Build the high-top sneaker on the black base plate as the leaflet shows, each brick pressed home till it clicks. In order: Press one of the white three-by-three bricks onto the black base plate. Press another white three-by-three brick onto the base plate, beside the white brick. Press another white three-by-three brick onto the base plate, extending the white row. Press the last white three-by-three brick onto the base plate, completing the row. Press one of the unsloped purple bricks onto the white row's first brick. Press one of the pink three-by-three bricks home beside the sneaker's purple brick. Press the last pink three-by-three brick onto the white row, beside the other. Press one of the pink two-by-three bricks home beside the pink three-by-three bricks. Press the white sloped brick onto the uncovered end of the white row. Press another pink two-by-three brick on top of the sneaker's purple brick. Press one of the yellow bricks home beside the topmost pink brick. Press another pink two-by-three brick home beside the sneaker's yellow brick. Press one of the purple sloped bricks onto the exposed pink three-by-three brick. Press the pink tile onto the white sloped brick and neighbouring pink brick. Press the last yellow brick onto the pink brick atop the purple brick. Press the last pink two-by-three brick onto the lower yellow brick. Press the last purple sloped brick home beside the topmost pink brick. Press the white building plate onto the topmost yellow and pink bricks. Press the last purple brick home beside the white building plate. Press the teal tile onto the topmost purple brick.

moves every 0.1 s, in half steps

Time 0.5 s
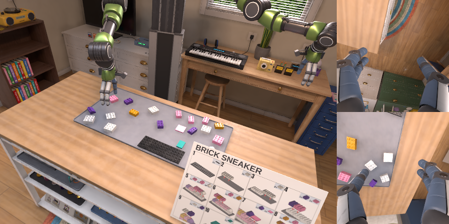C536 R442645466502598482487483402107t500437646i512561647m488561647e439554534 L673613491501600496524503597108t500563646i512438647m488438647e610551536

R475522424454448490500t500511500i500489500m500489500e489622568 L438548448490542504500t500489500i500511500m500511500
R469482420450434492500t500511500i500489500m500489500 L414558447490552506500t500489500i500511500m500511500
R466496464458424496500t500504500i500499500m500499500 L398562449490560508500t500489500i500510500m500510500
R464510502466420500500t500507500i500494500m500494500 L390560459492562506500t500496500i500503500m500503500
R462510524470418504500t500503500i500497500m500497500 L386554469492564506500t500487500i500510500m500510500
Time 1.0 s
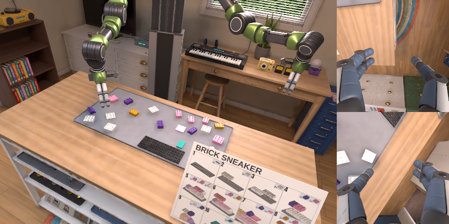C536 R437644458522589460532454417085t500449646i512551647m488551647e436573546 L655624482494599490559511580081t500550646i512451647m488451647e597570538

R460506540474418510500t500504500 L384550483494564504500t500498500i500502500m500502500
R456504554476418516500t500503500i500498500m500498500 L382544493496564502500t500488499i500510500m500510500
R455502566480418520500t500513499i500490500m500490500 L382538505498566500500t500503500i500499500m500499500
R449500576484418524500t500501500i500497500m500497500 L382532513498566500500
R445496588490420528500t500509500i500493500m500493500 L384526525498564498500t500506500
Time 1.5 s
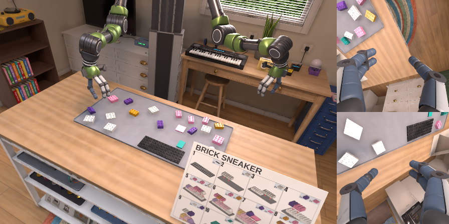C536 R428644471535586464576451458070t500457646i512544647m488544647e433592564 L630632482488599492589514544073t500546646i512455647m488455647e580589548

R441494598494422534500t500495500i500503500m500503500 L386520533500564496500
R435490609500424538500t500496500 L388514545500564494500
R431486617504424540500 L392508553502564492500
R425480625508428544500 L398500561502564490500
R425474631512430546500 L405492567504562488500
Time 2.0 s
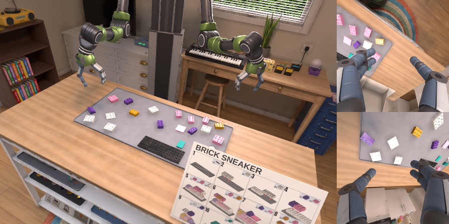C536 R414640496525595481597476506077t500453646i512546647m488546647e434603584 L608633493492600497600508500076t500547646i512454647m488454647e565603565

R425468631516438548500 L413486569504560488500
R429466623518446546500 L425484567504552488500
R443472596516460536500 L444484552502540490500
R461480566514472526500 L462488536502528492500
R478490532 L480496518502516496500
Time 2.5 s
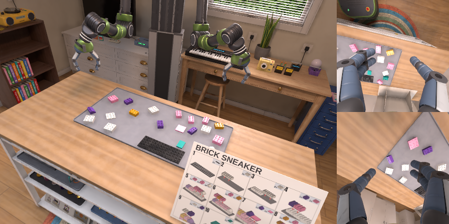C536 R402634517503600495594499535077t500453646i512546647m488546647e436609601 L596629505499600500595501470076t500547646i512454647m488454647e556609582

R490498510
R496502498502498502500
L500504496
hold
R500504498
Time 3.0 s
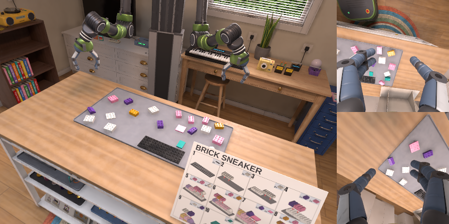C536 R401633519500600497592501538077t500453646i512546647m488546647e436609602 L595629506500600501594500467076t500547646i512454647m488454647e555610583

hold
hold
R498508494 L498506494
R498510494
L498506494
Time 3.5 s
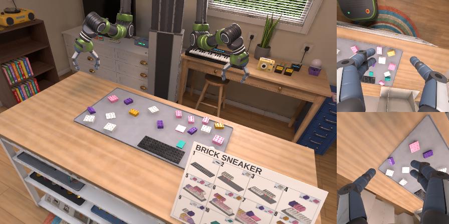C536 R401633519500600497593501538077t500453646i512546647m488546647e436609602 L595630506500600501594501467076t500547646i512454647m488454647e555609583

hold
hold
hold
B500501499
B501507497
B501516494
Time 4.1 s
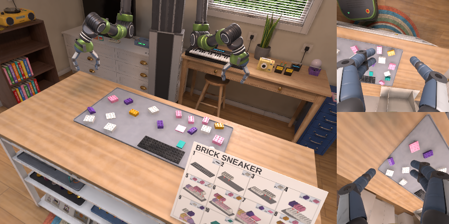C536 R401634519500600497593501537077t500453646i512546647m488546647e437609602 L595629505500600501594500466076t500547646i512454647m488454647e556609583

B502525490
B503534486
B505542483
B505549480
B506555477
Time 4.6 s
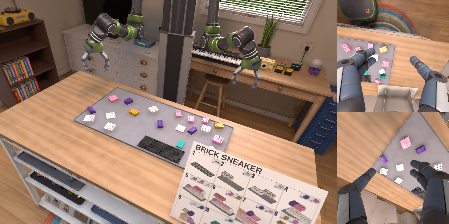C536 R415634519500600497595501532077t500453646i512546647m488546647e453609599 L608630493500600501592500461076t500547646i512454647m488454647e571609574

B506560475
B507563474
B507564474
B507565473
B507564474
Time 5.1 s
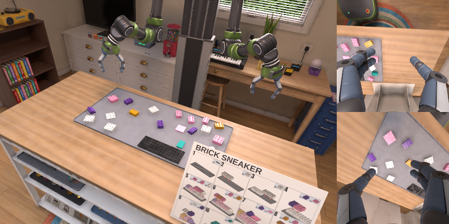C536 R437634517500600497597501523077t500453646i512546647m488546647e482609594 L626630473500600501588501452076t500547646i512454647m488454647e597609558

B507562475
B506558476
B505552478
B505546481
B504539484
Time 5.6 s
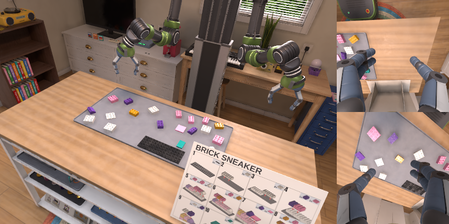C536 R455633514499600498599501515077t500453646i512546647m488546647e507609586 L640630455500600501584501445076t500547646i512454647m488454647e618609541

B503531487
B502521491
B501512495
hold
hold
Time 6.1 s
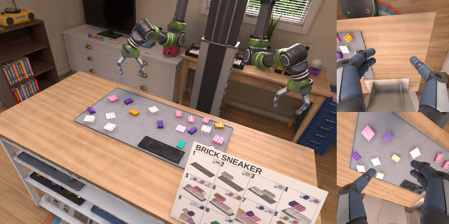C536 R460634512499600498599501513077t500453646i512546647m488546647e515609583 L644630449500600501582501443076t500547646i512454647m488454647e625610535

hold
hold
hold
hold
R501506496 L501506496
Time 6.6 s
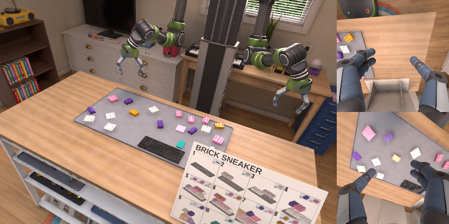C536 R459634513499600498599501513077t500453646i512546647m488546647e515609583 L643630449500600501582501443076t500547646i512454647m488454647e625609535

R498514499e509514518 L498512499e501514518
R496528499e509528518 L496526499e501528518
R496542499e509544518 L496542499e501544518
R497556497e512554520 L497556497e501552518
R499568496e512558522 L499568496e502558522
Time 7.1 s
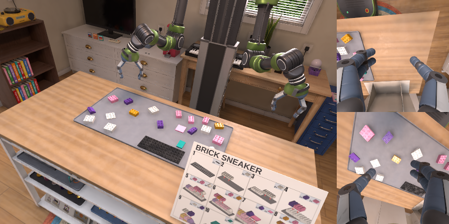C536 R459640513499600497599501513077t500453646i512546647m488546647e515614584 L643636450500600501582500443076t500547646i512454647m488454647e625615535

R499568496e512560522 L499566496e502558522
R499566498e512560522 L499566498e501558520
R498560499e510558520 L499560498e501558518
R498558499e509558518 L499556498e502558516
R498556499e509558516 L498554499e502558516
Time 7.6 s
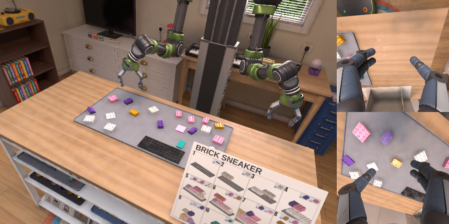C536 R459652513499600497599501513077t500453646i512546647m488546647e516626584 L643648450500600501582501443076t500547646i512454647m488454647e625626536

R497556497e509558516 L497554497e502558516
R499558496e509558516 L497556497e502558516
R499560496e509558518 L499560496e500558516
R499558498e509558518 L499558498e502558516
R498558499e509558516 L499558498e502558516
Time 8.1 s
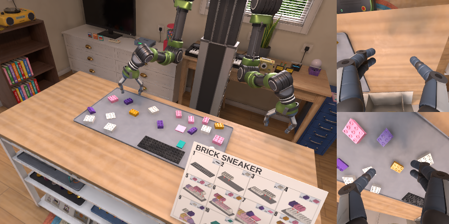C536 R459664513499600498599501513077t500453646i512546647m488546647e516637584 L643660450500600501582501443076t500547646i512454647m488454647e625638536

R498556499e509558516 L499556498e502558516
R498558499e509558516 L499556498e502558516
R497554497e508558514 L498552499e502556514
R497544497e508556512 L498544499e501556510
R497530497e508540512 L497530497e501540510
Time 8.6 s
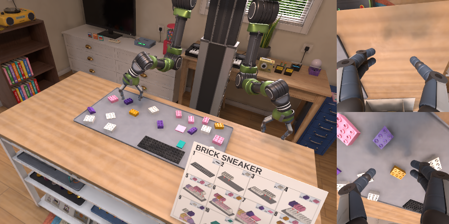C536 R459674513499600498599501513077t500453646i512546647m488546647e515649584 L643670450500600501582501443076t500547646i512454647m488454647e625649536

L499516496
hold
hold
L494500485497498503500
L486494464491494507500
L473480431481488514500
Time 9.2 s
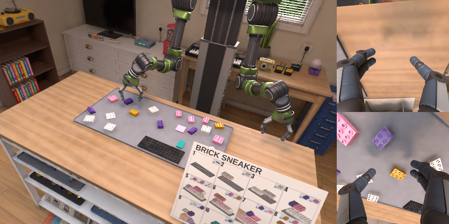C536 R459675513499600497599501513077t500453646i512546647m488546647e515651584 L642671448498600499583501444076t500547646i512454647m488454647e625651534

L460468401470482519500
L449454377463476525500
R499504498 L444444364460474530500
L441432361460474534500
L439424363458474536500
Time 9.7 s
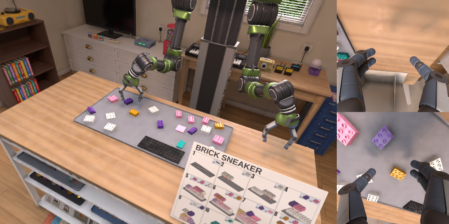C536 R459675513499600498599501513077t500453646i512546647m488546647e515651584 L634662426485596477590503456076t500547646i512454647m488454647e624647519

L438416368460474536500
L440412371461474538500
L439404376463474539500
L440400380464474543500
L439394384465474545500
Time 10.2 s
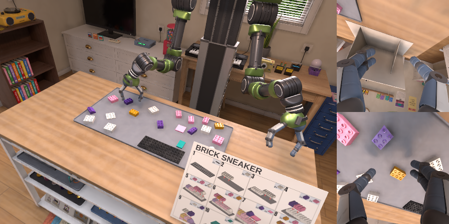C536 R459675513499600498599501513077t500453646i512546647m488546647e515651584 L621643399469579448594518471076t500547646i512454647m488454647e623639503

L442390389467474546500
L442384394468474548500
L443380398468474550500
L442376404469474554500
L443372408472474557500
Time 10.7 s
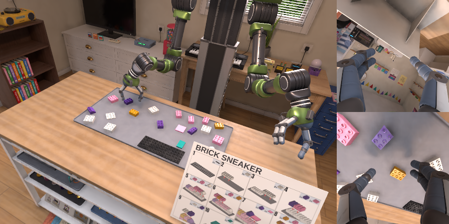C536 R459675513499600498599501513077t500453646i512546647m488546647e515651584 L607616374457548423586547482076t500547646i512454647m488454647e620628490

L446370411475474561500
L447366415476472565500
L446364417479470572500
L447362421481468580500
L448366423485466589500
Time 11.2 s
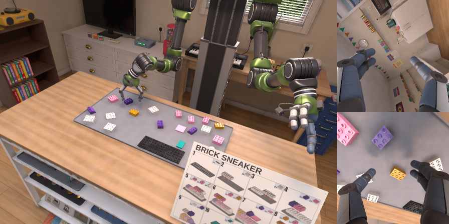C536 R459675513499600498599501513077t500453646i512546647m488546647e515651584 L596586356460513409558580487076t500547646i512454647m488454647e615614477

L451374427490464598500
L453396434498462604500
L456422439505460607500
L457456450515460606500
L459486457521460606500
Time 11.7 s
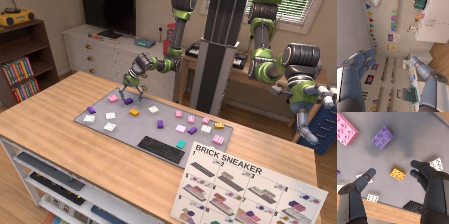C536 R459675513499600498599501513077t500453646i512546647m488546647e516651584 L588565344484492402499600492076t500547646i512454647m488454647e608598469

L457522466529460604500
L456550475537458602500
L448580485544458600500
L443602497549458596500
L436624509553456593500
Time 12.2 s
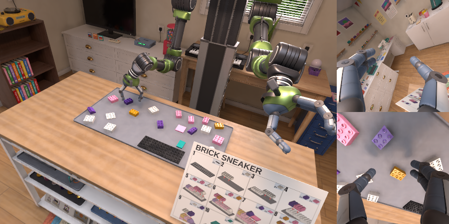C536 R459675513499600498599501513077t500453646i512546647m488546647e516651584 L579575339515519403427568502076t500547646i512454647m488454647e602588466

L431634521556456588500
L426642533560454583500
L422640542561456577500
L422628549559458569500
L427616551554462560500
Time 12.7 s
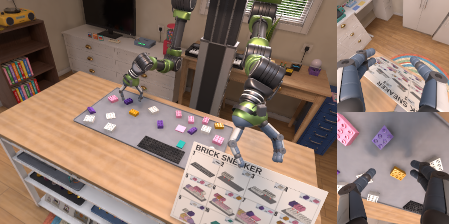C536 R459675513499600498599501513077t500453646i512546647m488546647e516651584 L565604348518566427402517491076t500547646i512454647m488454647e596584467

L439590542543470544500
L456564529531480531500
L474536511519488517500
hold
hold
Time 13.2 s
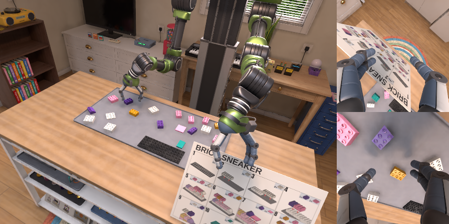C536 R459675513499600498599501513077t500453646i512546647m488546647e516651584 L556616356511584446403498477076t500547646i512454647m488454647e594584467

hold
hold
R494498493495508504500 L496488495496504501500
R486492487488520508500 L499472502490512503500
R475486478480546512500 L505458526483536505500
R462484469472572512500 L509454547474562503500
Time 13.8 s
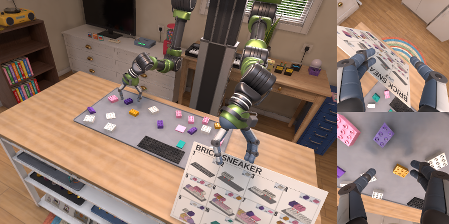C536 R457674511496600492600505502077t500453646i512546647m488546647e516651584 L556612358506582442401496484076t500547646i512454647m488454647e596590469

R454486461463594510500 L513470569465588499500
R447490457457604508500 L512490580457604493500
R442494456451610503500 L513512586450610485500
R440496454448610498500 L511524586444608476500
R440498454442608493500 L509534587439602467500
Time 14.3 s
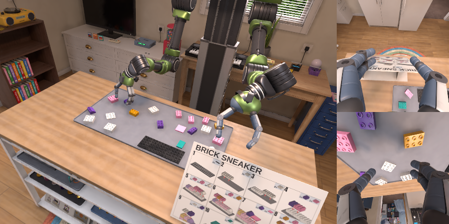C536 R447671503478593471575498434077t500453646i512546647m488546647e511648575 L559609374465562430414508550076t500547646i512454647m488454647e608612477

R440500454437604489500 L507540585433596460500
R438502455433602483500 L506544583429590453500
R438502455431600477500 L506548583423582447500
R438502457432596471500 L506550583419572439500
R441504458432594465500 L505554584417564434500
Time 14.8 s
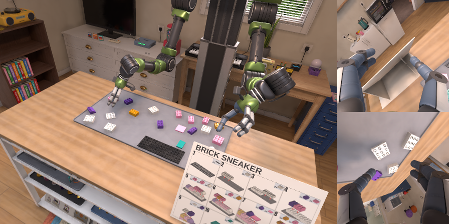C536 R434670493460579453512453412077t500453646i512546647m488546647e503645569 L560616392439542433468564570076t500547646i512454647m488454647e612626488

R442506462436594456500 L503556586423558426500
R445506465441594446500 L504558588429552416500
R451506472451594437500 L504560590438548409500
R456506477462594432500 L505562592444546403500
R462506482471596427500 L505562592449546400500
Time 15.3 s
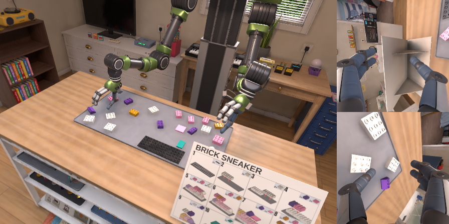C536 R424671487455574451446433448077t500453646i512546647m488546647e492639564 L561626409437543435529590532076t500547646i512454647m488454647e609639505

R465506485479596425500 L504564590455546396500
R467506486486598427500 L504564588465550396500
R470506488491602430500 L503564586477556394500
R469506486496606435500 L505564584490562397500
R469506486500608440500 L503564580497568399500
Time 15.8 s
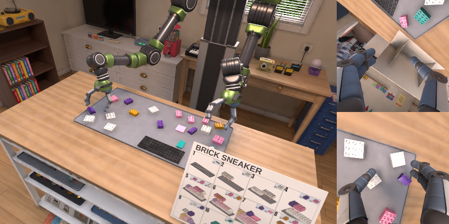C536 R417672484470591471405475520077t500453646i512546647m488546647e479629559 L563640430457570443589542484076t500547646i512454647m488454647e606646522

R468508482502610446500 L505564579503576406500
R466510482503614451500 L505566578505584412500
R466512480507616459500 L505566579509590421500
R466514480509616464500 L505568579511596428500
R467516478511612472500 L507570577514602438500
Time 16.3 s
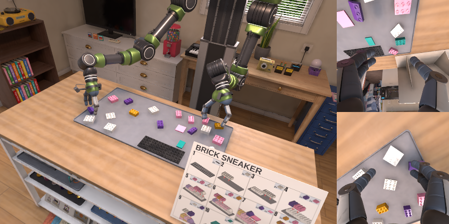C536 R411673482489599492447501585077t500453646i512546647m488546647e471621555 L564654448481592465572489432076t500547646i512454647m488454647e609650534

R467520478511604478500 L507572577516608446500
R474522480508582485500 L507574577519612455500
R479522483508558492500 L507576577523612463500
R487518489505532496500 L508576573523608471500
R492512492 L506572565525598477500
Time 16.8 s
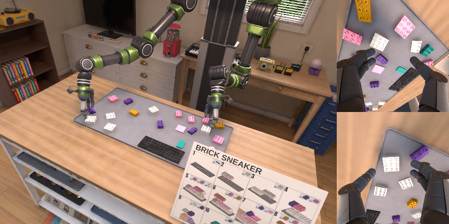C536 R407676480500600502498498600077t500453646i512546647m488546647e469616551 L565667464493599486505487401076t500547646i512454647m488454647e619653546

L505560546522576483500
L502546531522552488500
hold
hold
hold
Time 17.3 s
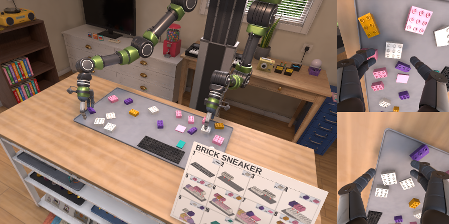C536 R406677480500600502502498600077t500453646i512546647m488546647e469616551 L566677473501600502461502408076t500547646i512454647m488454647e621653548

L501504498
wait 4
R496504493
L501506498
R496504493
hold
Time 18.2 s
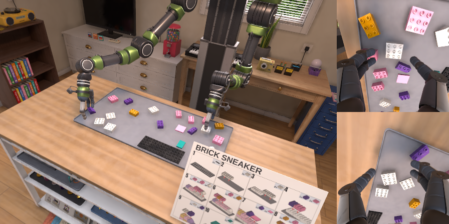C536 R406677480500600502502498600077t500453646i512546647m488546647e469616551 L566677473501600502461502408076t500547646i512454647m488454647e621653549

hold
R508496490
R523488487500498500500
R552488477500494500500
R577496472502490499500
R575510471502490499500
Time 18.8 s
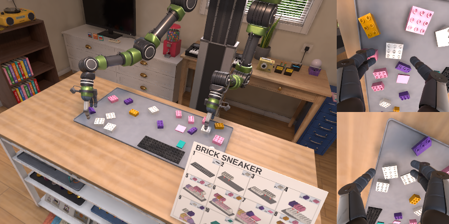C536 R413675477500600502499498600077t500453646i512546647m488546647e474620551 L566677473501600502461502408076t500547646i512454647m488454647e621653549

R558520478
R529520486
R512514490499498498500
hold
hold
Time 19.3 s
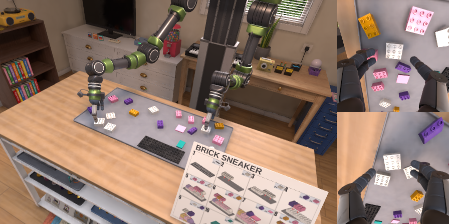C536 R421677475500600503496497600077t500453646i512546647m488546647e478624551 L566677473501600502461502408076t500547646i512454647m488454647e621653549

hold
hold
R498516494t500505500i500492500m500492500
R499528496i500491500m500491500
R499542496500498500500i500496500m500496500
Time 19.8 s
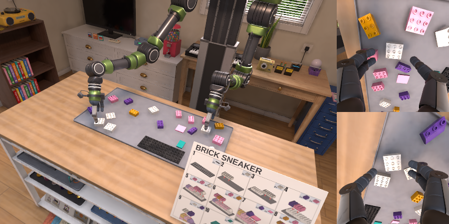C536 R421679475500600502496498600067t500456646i512540647m488540647e478624551 L566677473501600502461502408076t500547646i512454647m488454647e621653549

R499548496t500505500i500495500m500495500
R498550494t500505500
R498546494t500502500i500498500m500498500
R498542492t500510499i500491499m500491499
R496536495t500504499i500497499m500497499
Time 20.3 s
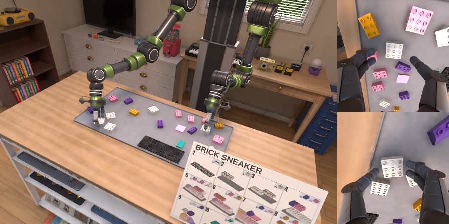C536 R421688475500600502495498600054t500464645i512535647m488535647e478623551 L566677473501600502461502408076t500547646i512454647m488454647e621653549

R496532495t500501500i500501500m500501500
R496526495i500504500m500504500
R496520495
Ri500501500m500501500
R498510494t500498500
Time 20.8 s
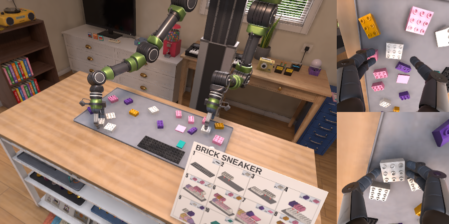C536 R421691475500600502495498600057t500463645i512537646m488537646e477623550 L567677473501600502461502408076t500547646i512454647m488454647e621653549

L499504496
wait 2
R498498494t500497500
R498490494
R498488494
Rt500500501
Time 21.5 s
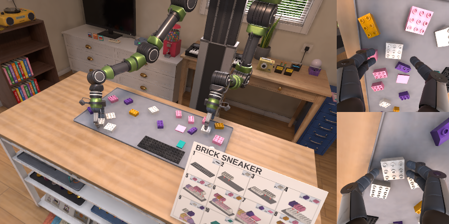C536 R421689475500600502495498600059t500461645i512537646m488537646e478623551 L566677473501600502461502408076t500547646i512454647m488454647e621653549

Rt500501500
hold
Rt500501500
R496506495
Rt500508500i500492500m500492500
Rt500512500i500488500m500488500
R496506495t500512500i500488500m500488500
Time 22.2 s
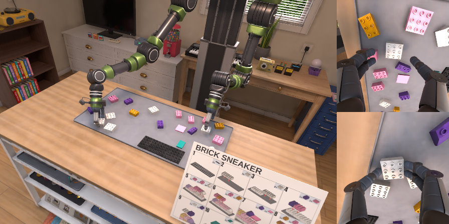C536 R421689475500600502495498600045t500469646i512530647m488530647e478623551 L566677473501600502461502408076t500547646i512454647m488454647e621653549

Rt500503500i500498500m500498500
Rt500511497i500492498m500492498
Rt500521492i500485495m500485495
Rt500526490i500480494m500480494
Rt500524491
Rt500525491i500478494m500478494
hold
